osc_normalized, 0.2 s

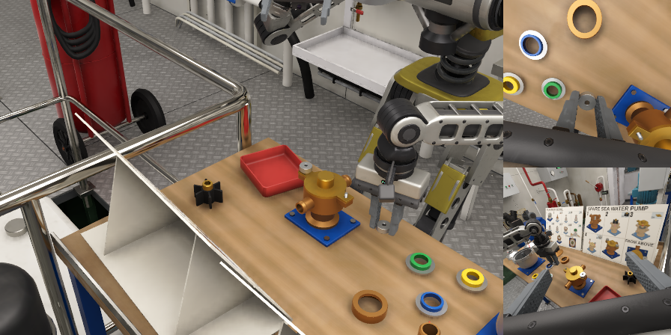R 423 -97 339, 73 61 -29, 64 -77 -1, 110. L 538 276 99, 0 0 -100, 32 -95 0, 25. Base. Camera 1190 721 777, -50 -63 -59, -78 63 -1

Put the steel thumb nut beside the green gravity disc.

[0.000, 0.000, 0.000, 0.000, 0.000, 0.000, -1.00, 0.005, 0.021, -0.077, 0.000, 0.002, -0.218, 0.99, 0.000, 0.000, 0.000]
